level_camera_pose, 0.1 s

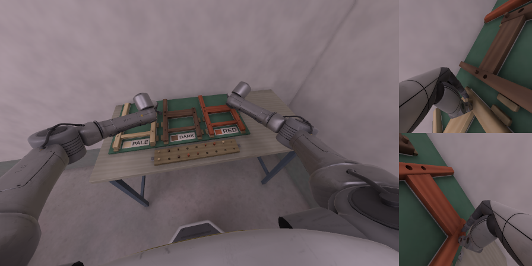R 233 593 751, 29 95 13, -33 -3 95, 2, tips 16 37 134, 17 62 136, 7 49 68, -11 47 61. L -306 594 651, -31 95 8, -14 4 -99, 2, tips 16 -38 134, 17 -63 136, 7 -49 68, -11 -47 60. Base. Camera 638, 0 77 64, 100 0 0
R558648438529595513467497595002t500500500i500500500m500500500r500500500 L424648413469595508486504401002t500500500i500500500m500500500r500500500 B500500500

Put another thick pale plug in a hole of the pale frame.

R558648438529595513468497595005t500498500i500502500 L423648413469595508486504401004t500502500i500498500m500501501
